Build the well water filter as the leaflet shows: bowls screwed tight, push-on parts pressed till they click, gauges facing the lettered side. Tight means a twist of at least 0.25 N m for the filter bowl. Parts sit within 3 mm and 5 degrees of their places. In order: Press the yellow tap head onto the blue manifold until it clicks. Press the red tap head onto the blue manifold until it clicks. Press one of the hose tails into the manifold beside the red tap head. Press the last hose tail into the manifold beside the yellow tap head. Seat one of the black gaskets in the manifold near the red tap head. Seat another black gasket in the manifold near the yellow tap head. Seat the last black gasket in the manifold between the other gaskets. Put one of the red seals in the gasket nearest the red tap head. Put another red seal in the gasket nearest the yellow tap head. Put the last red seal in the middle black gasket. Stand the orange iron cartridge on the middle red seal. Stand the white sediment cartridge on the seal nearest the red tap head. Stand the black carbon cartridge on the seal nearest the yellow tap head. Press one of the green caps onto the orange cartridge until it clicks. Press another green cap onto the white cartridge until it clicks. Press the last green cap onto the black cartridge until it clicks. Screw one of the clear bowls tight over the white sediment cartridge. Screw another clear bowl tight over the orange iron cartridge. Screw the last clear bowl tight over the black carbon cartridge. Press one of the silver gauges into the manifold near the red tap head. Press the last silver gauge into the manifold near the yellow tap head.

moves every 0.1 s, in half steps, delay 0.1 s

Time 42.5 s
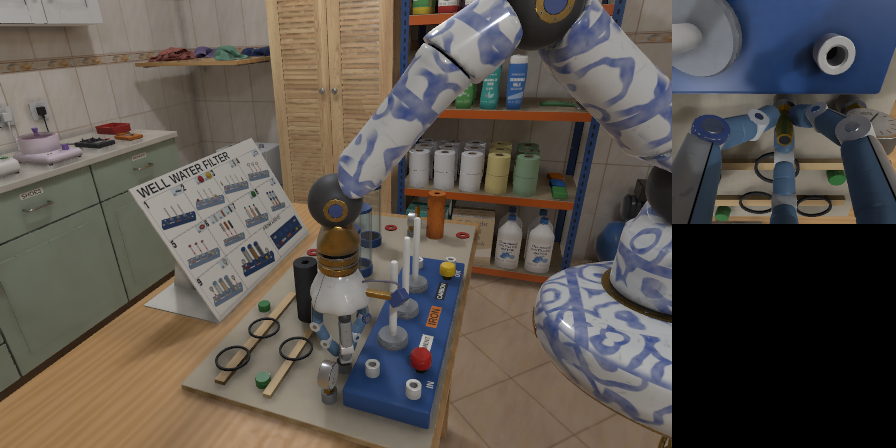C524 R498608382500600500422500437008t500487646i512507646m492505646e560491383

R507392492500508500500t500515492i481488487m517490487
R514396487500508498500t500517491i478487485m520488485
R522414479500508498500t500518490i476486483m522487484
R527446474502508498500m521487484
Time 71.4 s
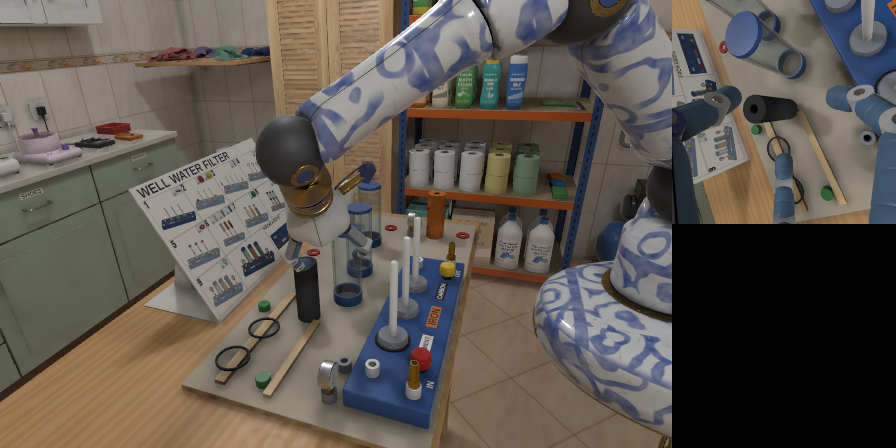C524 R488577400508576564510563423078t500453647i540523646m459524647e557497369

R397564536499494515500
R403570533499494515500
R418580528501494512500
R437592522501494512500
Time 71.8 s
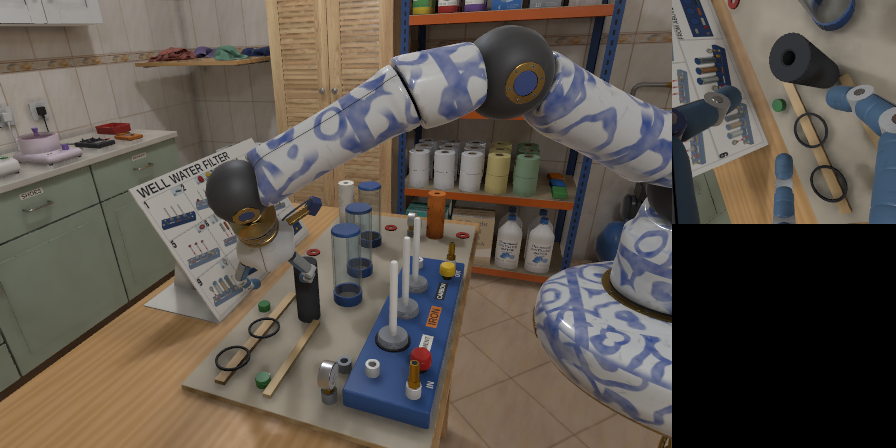C524 R468592407501577564507564423078t500453647i540523646m459524647e543517372

R460590513500496510500
R479578507500498508500
R492554502
R498526500
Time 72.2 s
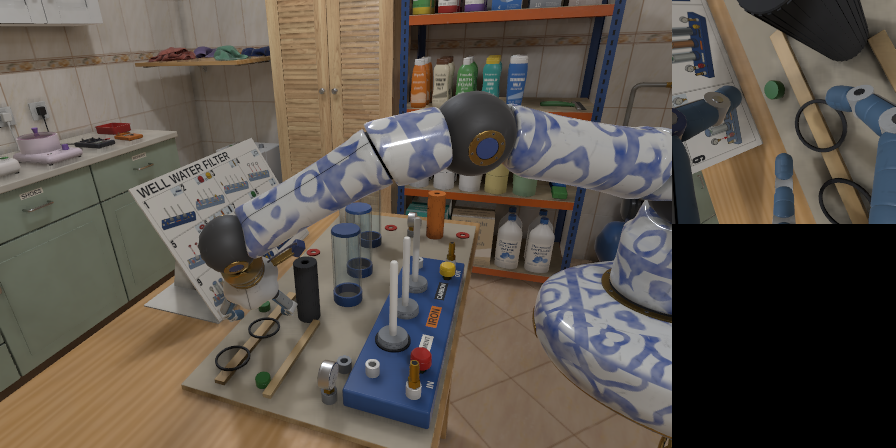C524 R462609409496577564505564424078t500453647i540523646m459524647e539529373

hold
hold
hold
R500512500500498500500
R500524500
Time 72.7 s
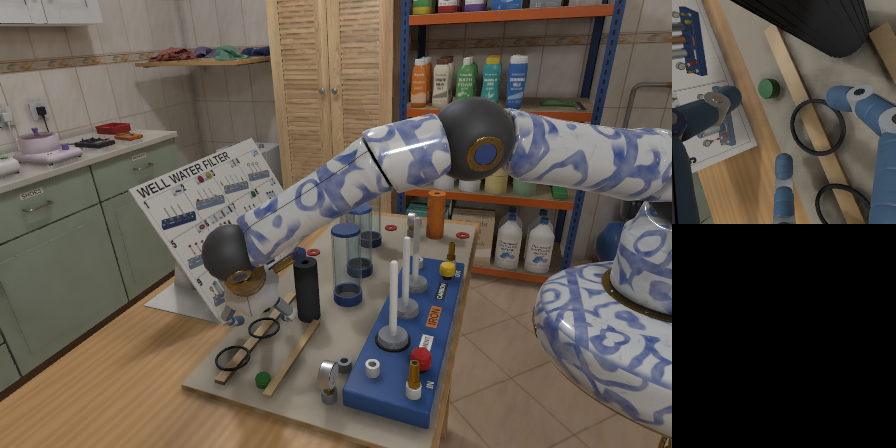C524 R461609409495577564505564424078t500453647i540523646m459524647e539530373

R500528500
R502524500
R502514500
hold
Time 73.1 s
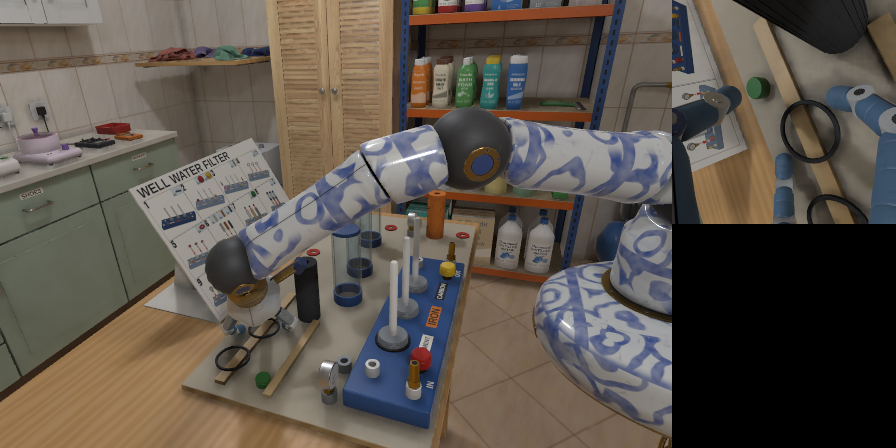C524 R461615409495577564506564424078t500453647i540523646m459523647e538532372

hold
hold
Rt500505499i496498500m505499500
hold
Rt500505500i496498500
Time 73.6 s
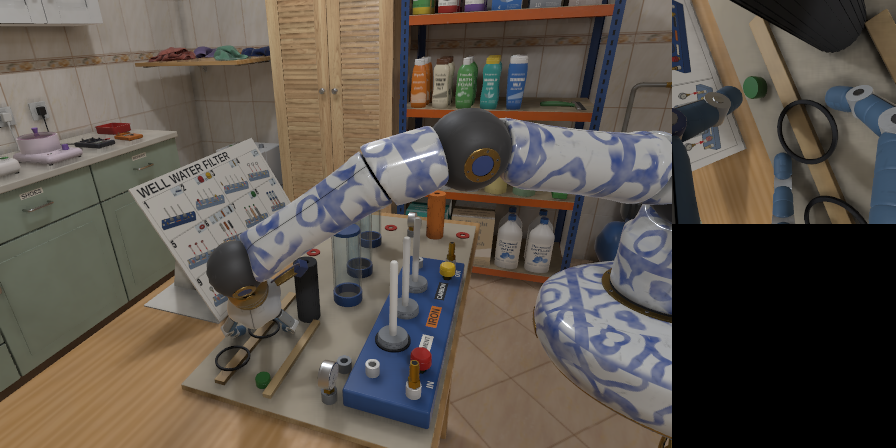C524 R461615409495577564506564424072t500457646i538522646m461521646e538532372

Rt500504500i496498500m505498500
Rt500504500i496498500m505498500
Rt500502500
Rt500501500i497498500
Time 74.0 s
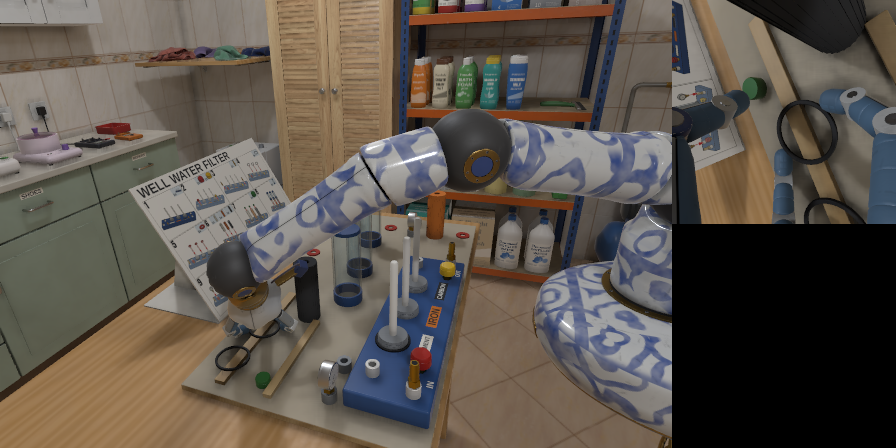C524 R462615409495577564506564424064t500461646i535520646m465519647e538533373

Rt500502500i496498500m504498500
Rt500503500
Ri496498499m504498499
Rt500499500i500501500m500501500
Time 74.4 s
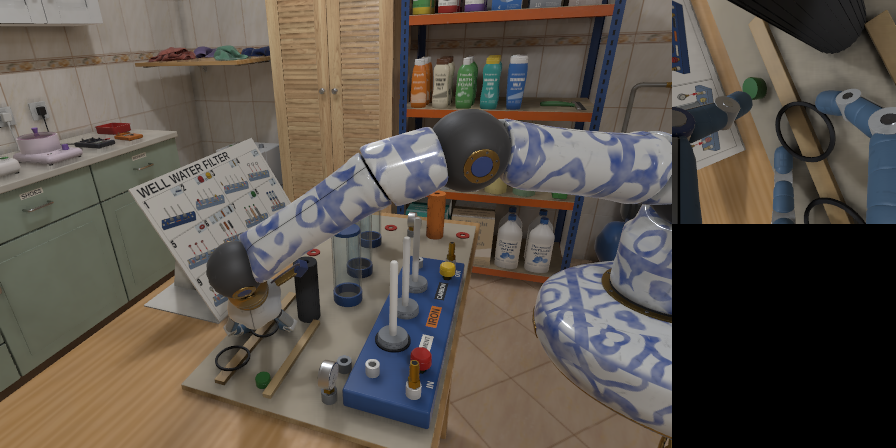C524 R462615409495577564506564424058t500463646i532518646m468518647e538533373

Rt500499500
Rm498502500
R500482500m499501500
R500452500
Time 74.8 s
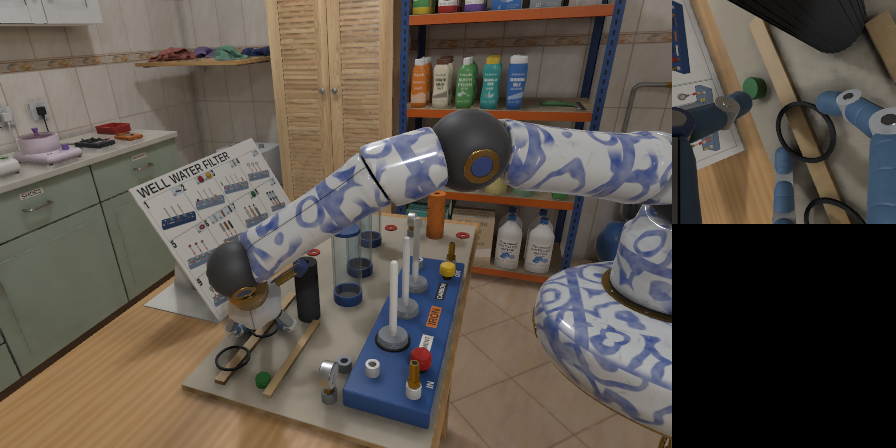C524 R461614409495577564506564424060t500462646i533519646m467519646e538532373

R504422501498506498500
R511404504493516495500i500499500
R521398510491522494500
R532400514492524493500i499499500m501499500
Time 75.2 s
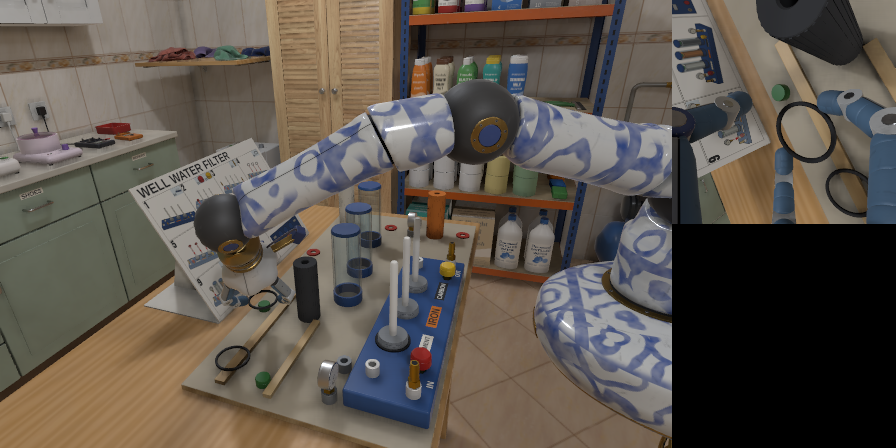C524 R464595410503579561500561421061t500462646i534519647m466519647e540523375

R547406517492526491500
R559414520492526490500
R569424524494526489500m501500500
R579436526496528489500i499500500
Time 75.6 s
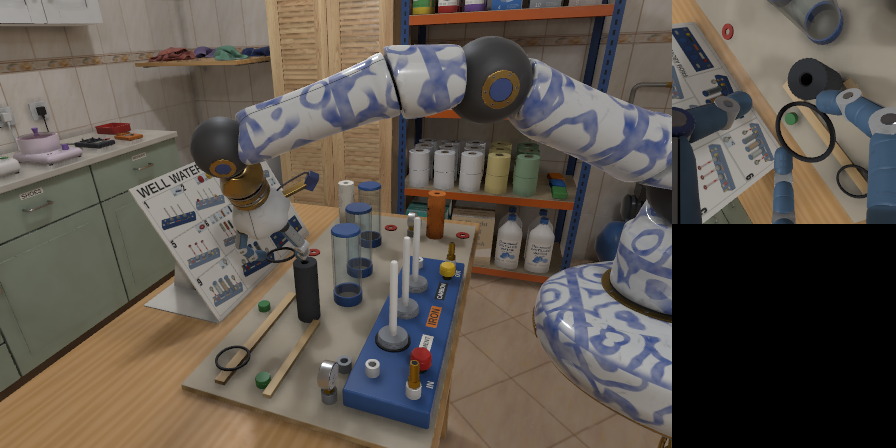C524 R477576414518582554488556418060t500462646i533519647m467519647e545511380

R586446529497528488500
R593456531497528488500
R597464532497526488500i499500500
R597470532497526488500
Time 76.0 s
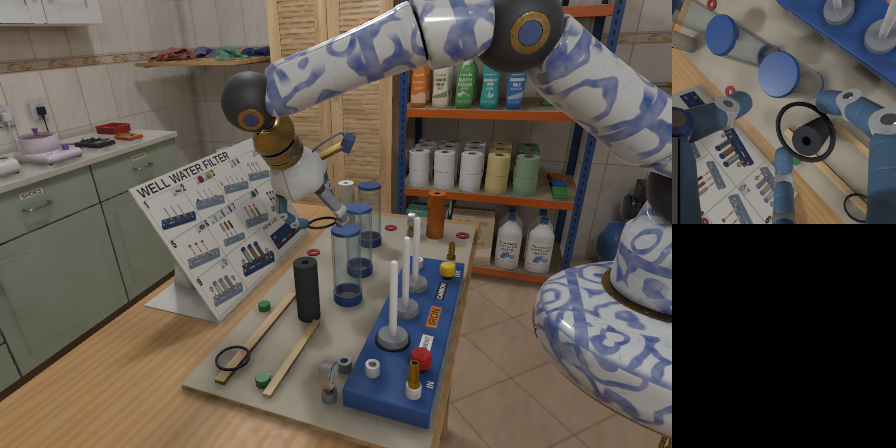C524 R497567420533581547477556420060t500462646i533519647m467519647e554497384

R599474532499528486500
R599480532501528485500
R599486532501526485500
R599492532503524485500
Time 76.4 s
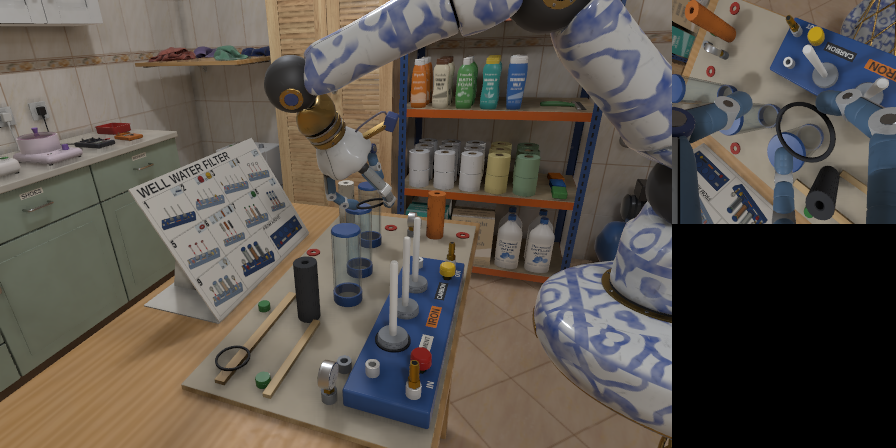C524 R522562427551577539466559427060t500462646i533519647m467519647e563488387

R586504529503520487500
R564518521502514491500
R537536512
R518554506
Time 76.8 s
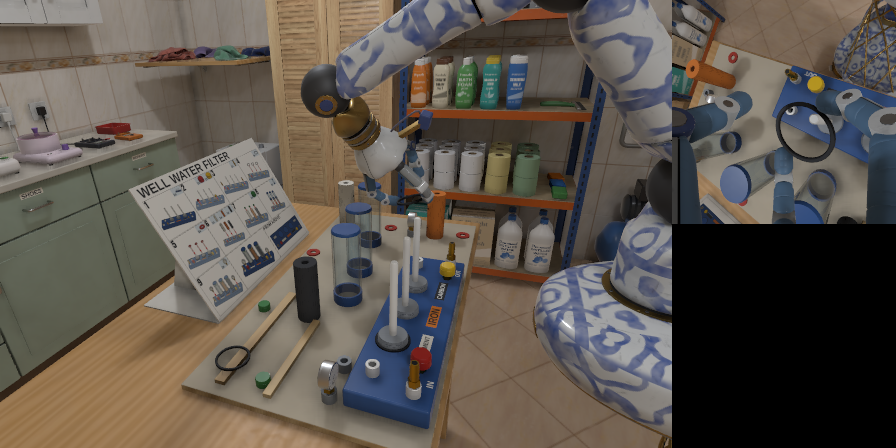C524 R534568431557574535463562430060t500462646i533519647m467519647e567485389

R504570501
R502580500
R500584500
R500586500e463536498
